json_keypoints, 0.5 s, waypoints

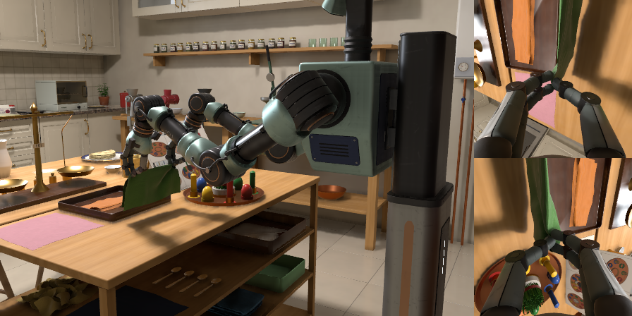R 730 -98 930, 46 10 -88, 88 0 47, 0, tips 0 -5 145, 12 5 146, -12 4 143. L 731 99 930, 46 -11 -88, -88 0 -47, 0, tips 0 7 146, 12 -7 147, -12 -5 146. Base. Camera -320 1090 1226, 54 -82 -18, -83 -55 0
{"right": {"points": [674.4, -110.3, 1035.3, 721.3, -98.0, 925.0, 739.0, -98.0, 934.4], "thumb": [0.0, -5.1, 144.5], "index": [11.5, 4.6, 146.0], "middle": [-11.5, 4.0, 143.3]}, "left": {"points": [675.5, 112.1, 1035.7, 722.2, 99.1, 925.4, 739.9, 99.0, 934.7], "thumb": [0.0, 7.1, 146.0], "index": [11.5, -6.9, 147.4], "middle": [-11.5, -5.5, 146.3]}, "base": [0.0, 0.0, 0.000]}

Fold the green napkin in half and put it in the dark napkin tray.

{"right": {"points": [677.1, -112.2, 1036.6, 725.0, -99.0, 926.9, 742.6, -99.0, 936.5], "thumb": [0.0, 17.0, 130.9], "index": [11.5, -13.4, 137.0], "middle": [-11.5, -5.5, 138.5]}, "left": {"points": [677.5, 112.8, 1037.2, 726.2, 100.0, 927.8, 743.8, 100.0, 937.5], "thumb": [0.0, -19.4, 130.6], "index": [11.5, 14.3, 135.9], "middle": [-11.5, 12.6, 136.3]}, "base": [0.2, 0.0, 0.000]}
